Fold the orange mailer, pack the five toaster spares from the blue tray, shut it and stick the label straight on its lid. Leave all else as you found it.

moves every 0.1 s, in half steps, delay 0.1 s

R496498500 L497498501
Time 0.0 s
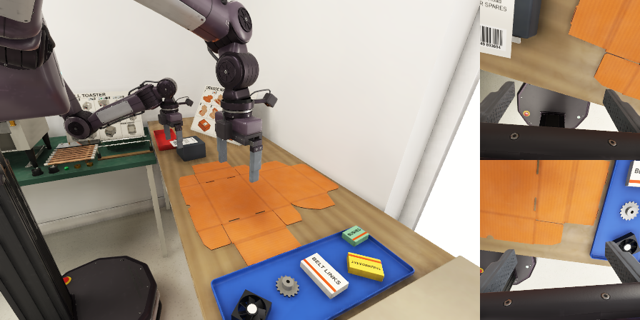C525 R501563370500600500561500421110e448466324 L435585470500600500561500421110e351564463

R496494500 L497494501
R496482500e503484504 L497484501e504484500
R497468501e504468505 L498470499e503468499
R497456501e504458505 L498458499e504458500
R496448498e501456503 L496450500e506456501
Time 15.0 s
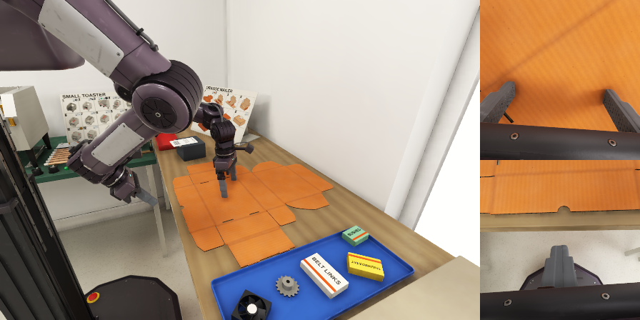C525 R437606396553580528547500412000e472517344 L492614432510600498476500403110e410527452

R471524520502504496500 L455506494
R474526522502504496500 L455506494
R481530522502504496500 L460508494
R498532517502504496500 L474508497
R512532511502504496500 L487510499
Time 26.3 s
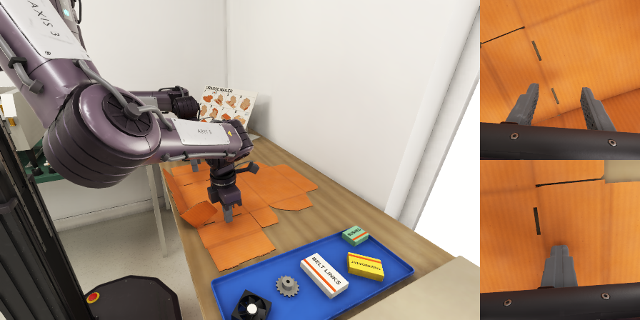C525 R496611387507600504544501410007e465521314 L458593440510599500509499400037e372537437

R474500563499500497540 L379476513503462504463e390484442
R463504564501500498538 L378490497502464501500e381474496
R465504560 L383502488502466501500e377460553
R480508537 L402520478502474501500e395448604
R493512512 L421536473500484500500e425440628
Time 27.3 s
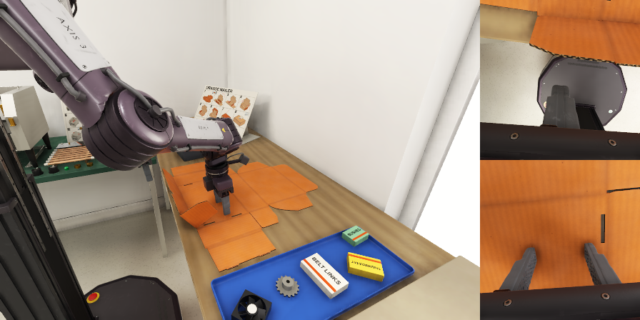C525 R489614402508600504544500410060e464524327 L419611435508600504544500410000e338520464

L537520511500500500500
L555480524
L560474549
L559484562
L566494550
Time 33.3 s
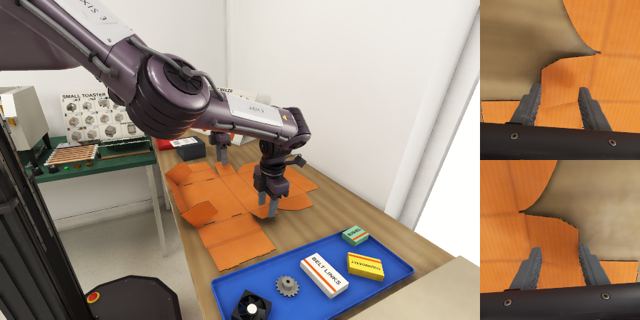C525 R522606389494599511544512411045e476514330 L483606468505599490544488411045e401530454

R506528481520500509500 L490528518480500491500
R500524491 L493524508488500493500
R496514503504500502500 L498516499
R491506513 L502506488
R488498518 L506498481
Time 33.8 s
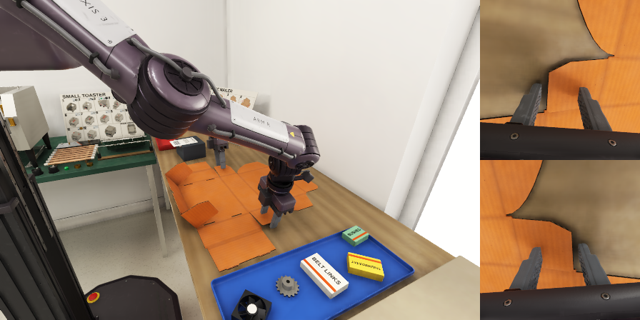C525 R524613386489597521543524413045e476514331 L482613471511597478543475413045e401529457

R490484515 L505484482
R490470515502500501500 L505470482
R487462520510500503500 L507464479493500496500
R485462524517500507500 L510464474484500491500
R482466529520500509500 L513466468481502489500
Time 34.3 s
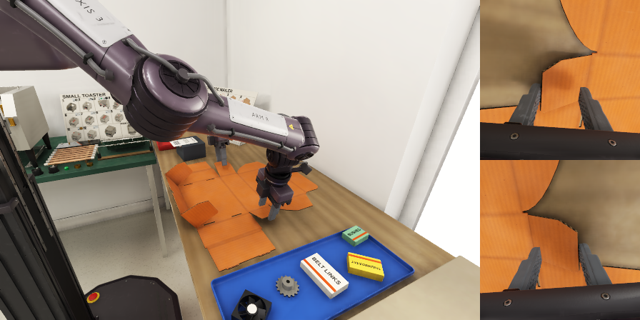C525 R522606390488596524542527414046e476514329 L484606467512596476543473414046e401530455

R482468529518500510500 L512470470482502492500
R480476532514500508500 L515478465485500494500
R478484540511500504500 L517486457489500494500
R473490549 L522490448495500497500
R469494556e502500533 L525494443
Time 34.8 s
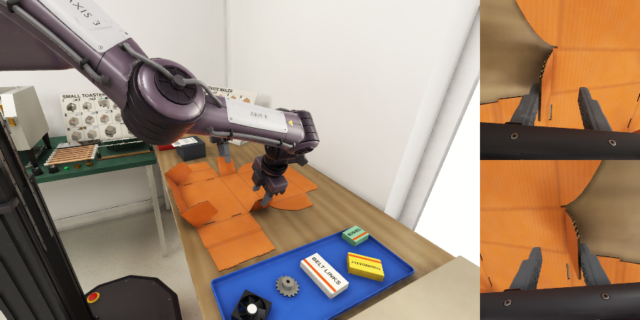C525 R517600399482592536540540418045e475515328 L489600458518592464540460418045e404530451

R469502561502500501500 L526504437496500498500
R474510556504500502500 L525512443495500497500
R474522547505500503500 L520522452495500497500
R477532538507500504500 L517530461493500496500
R484534525508500502500 L510534474493500496500
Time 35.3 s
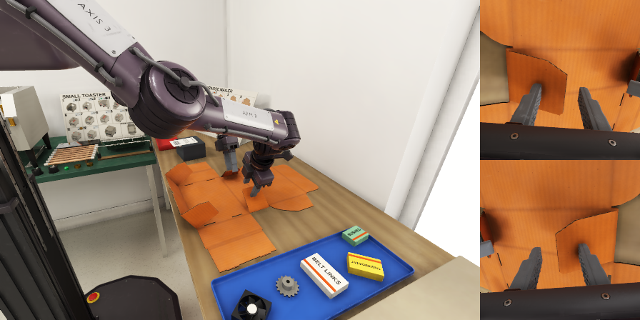C525 R509605415480590540539544420045e473516339 L496605442520590460539456420045e408529446

R491530513506500501500 L504532484495500497500
R494518506 L499518493
R498500499500500500500 L498500499
R501478489493500496500 L492478510507500504500
R509456475486500492500 L487456523514500508500
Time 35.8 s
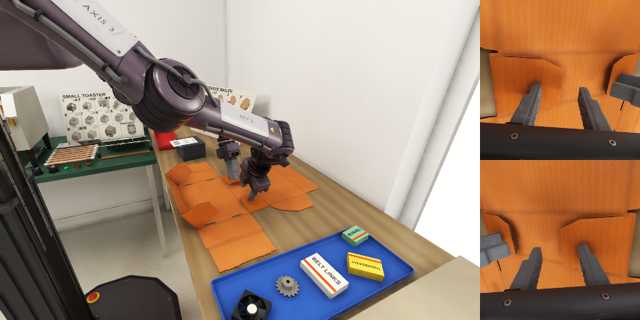C525 R509609417479589541539546420045e473516343 L497609440520589459539454420045e409528446

R518452455475500487500 L478452540526500512500
R524464440464500483500 L467464555537500516500
R527486435458500481500 L465484563542500519500
R528500440458500481500 L468500562541500520500
R517504464474500488500 L481504540525500513500
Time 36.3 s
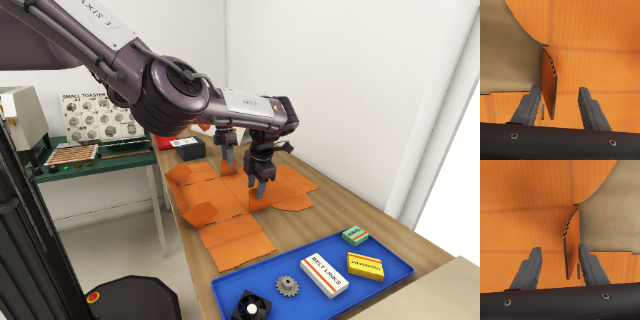C525 R515601403494599512544514411045e475515336 L490601453507599488543486411045e405530447

R504500489491500495500 L492500514509500505500
hold
hold
hold
hold
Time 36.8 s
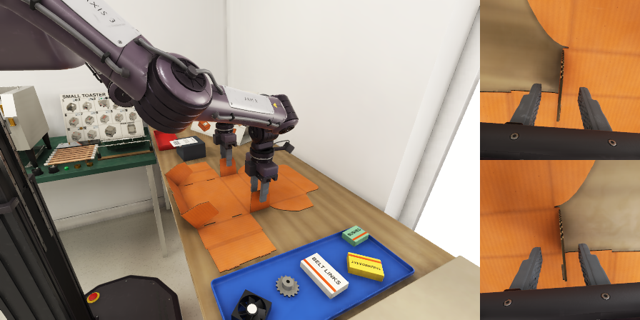C525 R517601400498600504544505410045e476513337 L489601457502600496544495410045e404530450

hold
R496496498
R496496498
L496496498
hold
hold
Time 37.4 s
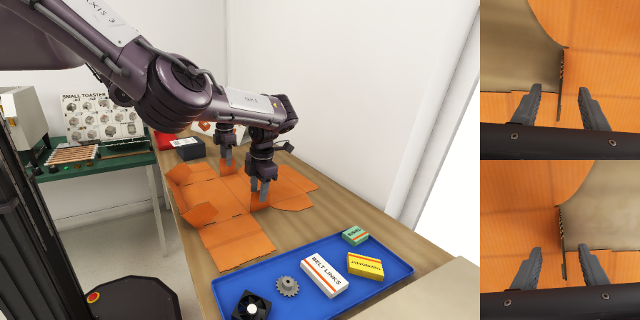C525 R517601400497600504544505410045e476514337 L489601457502600496544495410045e404530449

R494498494487498511485 L507506504498498517475
R489496487477498521500 L516510504495500534460
R492494493485498515500 L513502501496500523460
R496496495495500504500 L500498500500500509461
L492496498
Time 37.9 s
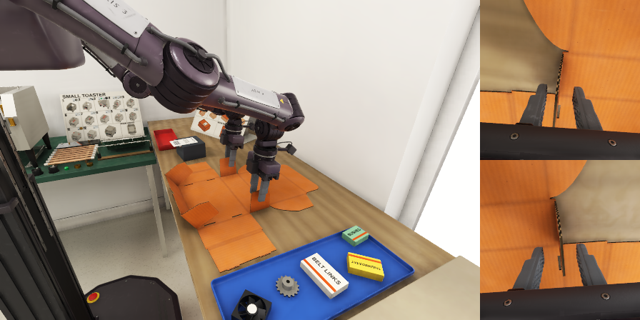C525 R516601399487599494545500411032e478508348 L492602458487599493545500411024e417522450

R493494496500500500500
hold
hold
hold
R495498497500500500490 L498498499502500496500
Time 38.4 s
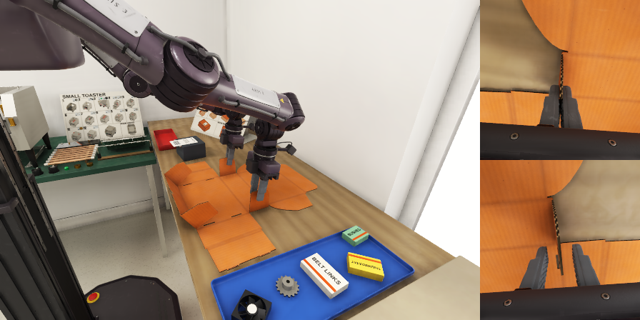C525 R515600398487599494545500411030e478508348 L491602457486599493545500410002e418522450

R476492489498500504500 L491492495507500483500
R462488482497500505500 L482486492516500467500
R471490486498500504500 L475484491521500457500
R488496493 L473486487523500453500
L475490484522502451500
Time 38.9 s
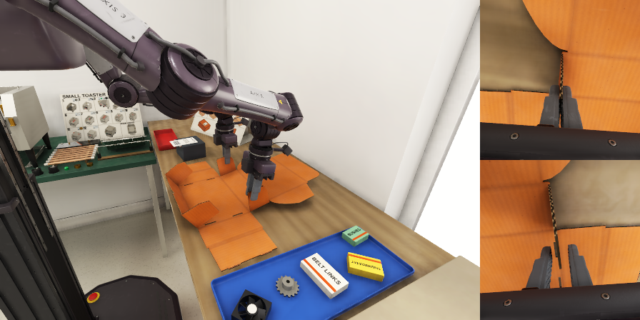C525 R511599396484598492545500411020e478510345 L489600457507600504545501411002e400531452

L474494481522502451500
R497498501 L474498481521502454500
R497498501 L473502483520502456500
R497498501500500500480 L475500491517502464500
L485498499511500481500
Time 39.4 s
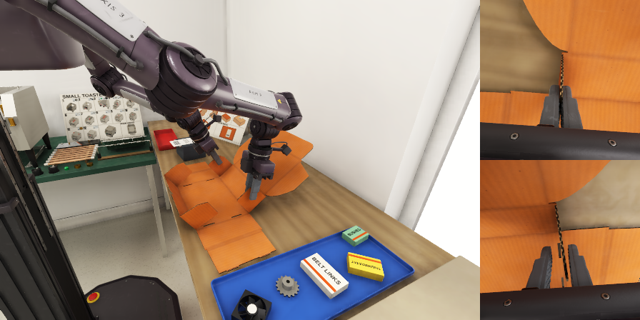C525 R510599396484598492545500411020e478510346 L481598451550583524544500410002e378522479

L495500502
hold
hold
R497498496
L499498502501500498530
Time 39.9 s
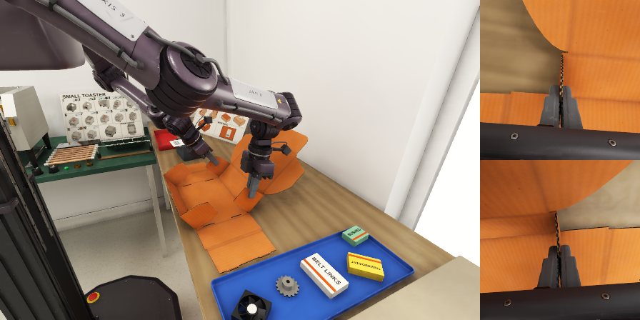C525 R510599396484598492545500411003e478510346 L480598451553580526545500411002e378522479

hold
hold
hold
L499498497
hold
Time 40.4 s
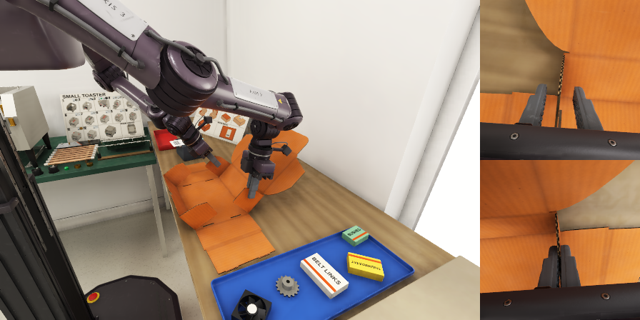C525 R510599396483598491545500411002e478510346 L480598452554580527545500410032e378522480

R496500498504500493500 L489500494500500500523
R490500497510500482500 L468502487499500502500
R485502494513500473500 L450506479500500504500
R480502491517500466500 L441506474500500504500
R477506487519500460500e466528388 L435508473497500505500
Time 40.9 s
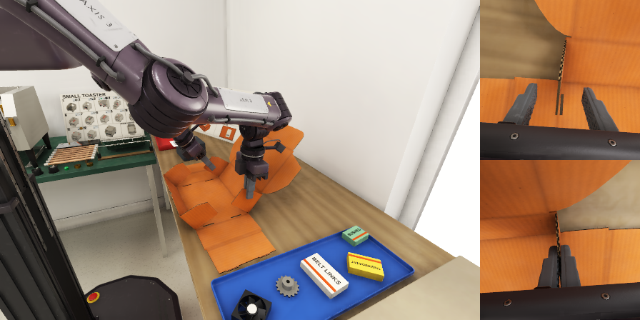C525 R508599396498600498545499411002e475515335 L473599449552581526545500411055e375521481

R475508487521500457500 L434510475497500505500
R476512489520500459500 L437508474497500505500e484492509
R478514490518500462500e487478415 L441508474497500505500e489490508
R478516490517498464500e500468434 L452512480
R480518491518498467500e504472455 L474526490499500502500
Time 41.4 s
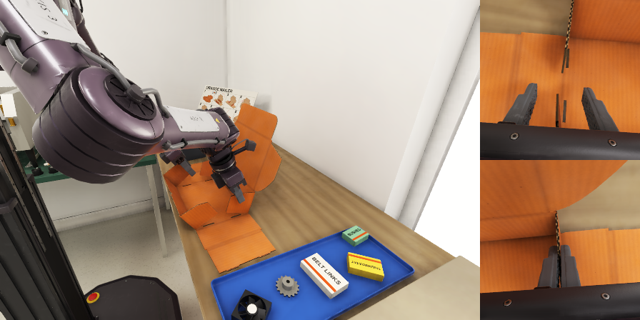C525 R503601393536592517544499410002e467517306 L455602441548584524544500410055e370519483

R481518489517498468500e507482479 L492536498
R487514491509500480500e506492497 L509530505
R492510493502500492500 L527520513
R496506495500500500500 L541512516
R497506496 L544510515
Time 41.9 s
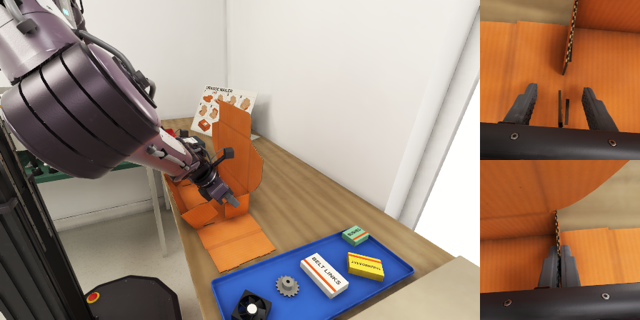C525 R500603392554580527544500410002e469512300 L458609443548585524545500411055e370521481

L542514511
L537514507502500501460
L524510502501500498460
L509502500501500498460
hold
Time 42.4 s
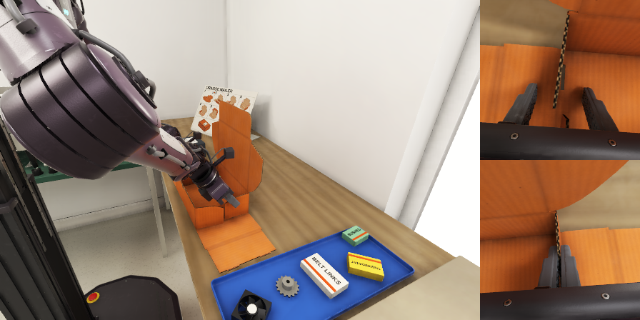C525 R500603392554580527544500410002e469512300 L467612445547585523545500410055e375524477

L500498500
L500500500500500500460
L500500500500500500467
hold
hold
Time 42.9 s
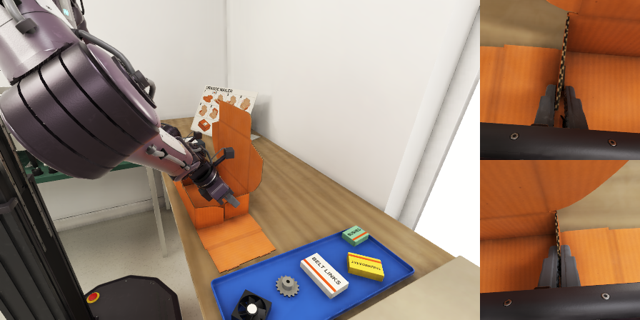C525 R500603392554580527544500410002e469512300 L468612445547585524545500410003e375524477

hold
hold
hold
R497506496499500502523
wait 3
L498500499
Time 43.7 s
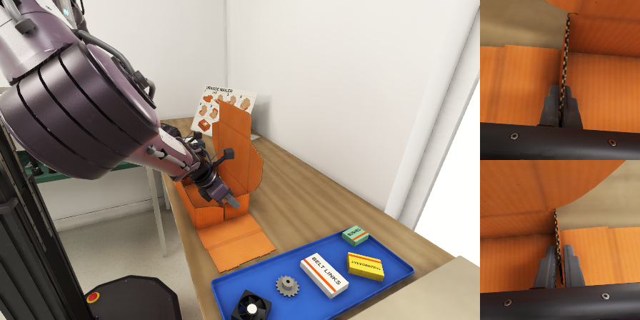C525 R500604391553580526545500410016e469512300 L468612445547585524545500411003e375524477

hold
R495486497
R487452486
R487432470503500504500
R504454443505498512500
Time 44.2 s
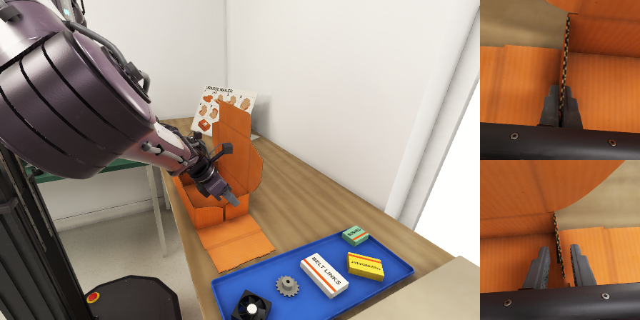C525 R498595388552581527544501410025e468508293 L468612445547585524545500411003e375524477

R523480421508496518475
R532494413511496522500e492436436
R534500414513496523500e496436450
R535500415511498522500
R534500414511496522500 L498500499498500499500
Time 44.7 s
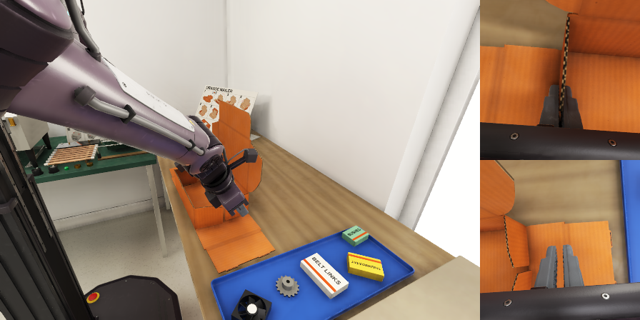C525 R507593365535586536545519413000e465491277 L467612445547585524545500410003e375524477

R531504414511496522500 L497500501493500496500
R529518422511498522500 L497500501489500494500
R523546442511496522500 L498500504486500492500
R511560463510496519500 L498500504486500492500
R504538484 L498500504486500492500
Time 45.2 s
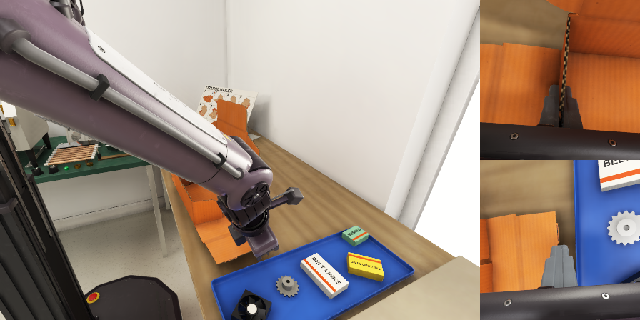C525 R514602347515587547542537417000e465489275 L467612445551584516544490411003e371523478

R496510503 L498500504488500493500
R485500524
R480500537500500500500 L497500501
R483494532505500503500
R487482523511500506500
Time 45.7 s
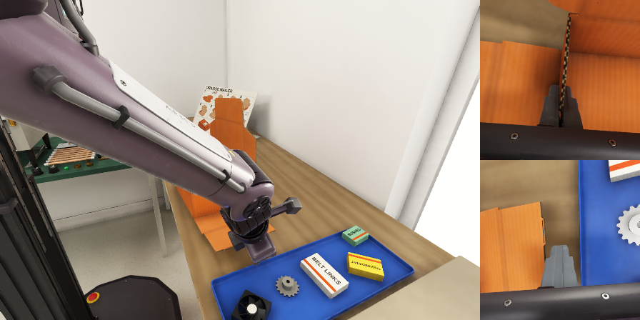C525 R512603351514587548542538418000e465491277 L467612446553584512544484412003e369522479

R488460518522500510500
R484444525529500514500
R481438535528500515500
R478440540525498513500
R477448542520498509500 L499500497500500500500
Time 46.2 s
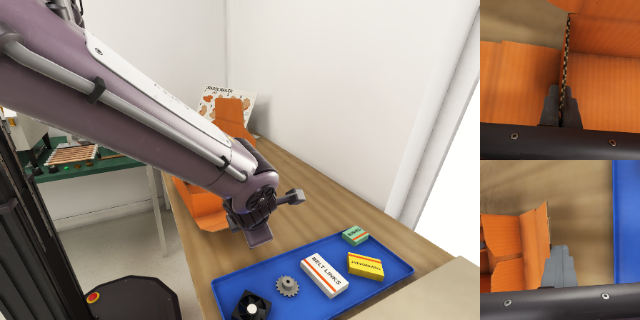C525 R509591358505576565536559428000e464488274 L467612446553584512544485412003e369522479

R477462542515500506500 L499500497504500502500
R478476545510500503500e506500506 L499500497510500503500
R477490547505500503530 L500500496513500505500
R480508541505500503500 L499502497515500506500
R479522539505500503540 L498502499514500508500
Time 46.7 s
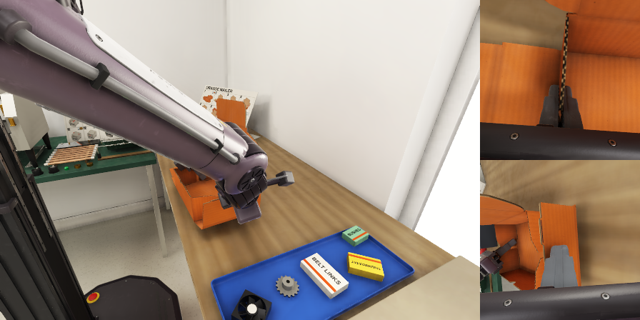C525 R503584369501569572533568435000e464486274 L467611445551584517544491411003e371522478

R477528542508500502540 L498502499512500507500
R474528547508500502540 L498502499511500506500
R469522556505500503540
R468516558504500502528
R471516553498500499500
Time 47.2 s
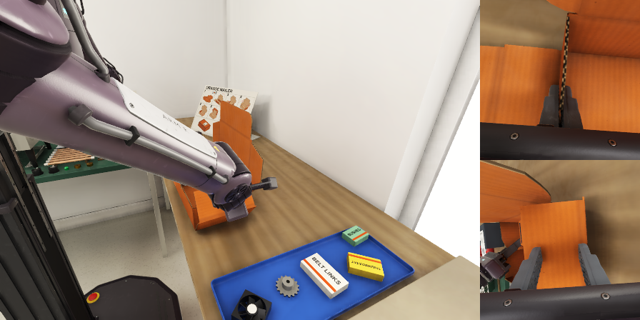C525 R496591382499564577531573439052e465496280 L467611445548585524545500411003e374524477

R472522542489500496500
R473532537472500489503
R483526534456498480500e524518536
R493514517446500473500e531512542
R498518504442500468500
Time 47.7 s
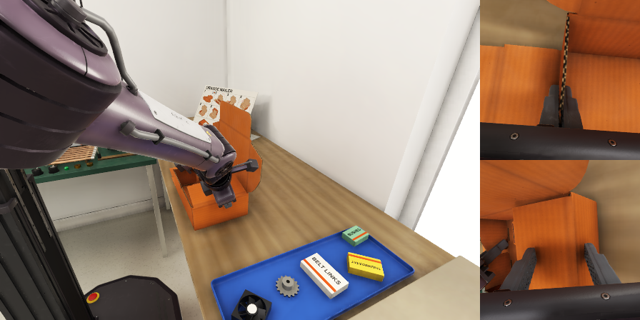C525 R491596393510583554540547421059e469503289 L467611445548585524545500411003e374524477

R497522496445502467500
R500520496455502471500
R500512496473500483497
hold
hold
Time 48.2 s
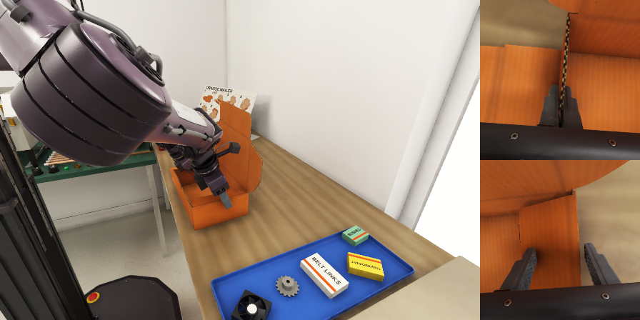C525 R491599393528592526546511412059e472509300 L467611445548585524545500410003e374524477

hold
hold
hold
hold
R500520496491500491496
R501540494484502484486 L500502500500500500500
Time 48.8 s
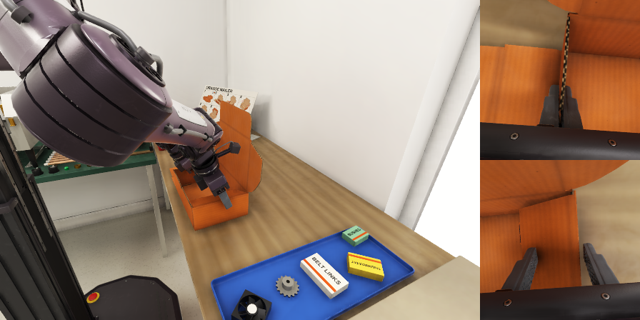C525 R491601392531592524546507411053e472509301 L467611445548585524544500410003e374524477

R502548492486500488500
R504546489494500494479
R503532490
R498516495502500501490
R501512489499498502490e504496500
